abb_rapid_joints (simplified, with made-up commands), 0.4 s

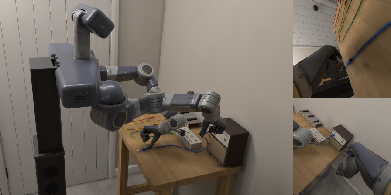R joints -29 80 70 101 -41 -116 -67, 501 -223 254, -8 20 -98, 94 34 0, 15, tips 18 26 106, 17 68 108, 6 44 74, -10 40 66, -21 39 60. L joints -3 83 -121 64 111 -106 146, 355 77 35, -57 -3 -82, 5 -100 0, 14, tips 17 -27 106, 17 -67 108, 6 -44 74, -10 -40 66, -22 -39 59. Torso joints 638. Base. Camera -156 -1070 867, 37 84 -41, 93 -37 7
T_ROB_R: MoveAbsJ [-29.0,80.3,69.6,100.6,-41.5,-115.7,-67.1], v10, fine, tool0;
T_ROB_R: g_MoveTo 14.8;
T_ROB_R: Set_thumb [17.5,25.9,106.1];
T_ROB_R: Set_index [17.2,67.8,107.6];
T_ROB_R: Set_middle [6.4,43.6,74.4];
T_ROB_R: Set_ring [-9.9,40.2,66.2];
T_ROB_R: Set_little [-21.5,39.2,59.8];
T_ROB_L: MoveAbsJ [-3.2,83.1,-121.4,63.7,110.9,-106.2,145.5], v10, fine, tool0;
T_ROB_L: g_MoveTo 14.0;
T_ROB_L: Set_thumb [17.0,-26.5,106.5];
T_ROB_L: Set_index [17.3,-67.4,107.6];
T_ROB_L: Set_middle [6.4,-43.5,74.4];
T_ROB_L: Set_ring [-9.9,-40.5,65.8];
T_ROB_L: Set_little [-21.6,-38.7,59.1];
Set_torso [638.5];
Set_base [0.0,0.0,0.0];

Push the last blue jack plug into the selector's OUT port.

T_ROB_R: g_MoveTo 15.1;
T_ROB_R: Set_thumb [17.4,25.8,106.0];
T_ROB_R: Set_index [17.2,68.4,107.2];
T_ROB_R: Set_middle [6.3,43.9,74.5];
T_ROB_R: Set_ring [-10.0,40.3,65.7];
T_ROB_R: Set_little [-21.2,39.2,59.9];
T_ROB_L: MoveAbsJ [-3.6,81.3,-121.9,61.9,109.8,-105.4,144.7], v40, fine, tool0;
T_ROB_L: Set_thumb [16.9,-26.4,106.7];
T_ROB_L: Set_index [16.6,-67.2,107.8];
T_ROB_L: Set_middle [6.4,-43.6,74.9];
T_ROB_L: Set_ring [-9.9,-40.8,66.0];
T_ROB_L: Set_little [-21.3,-38.7,58.3];
Set_base [0.1,0.1,0.0];
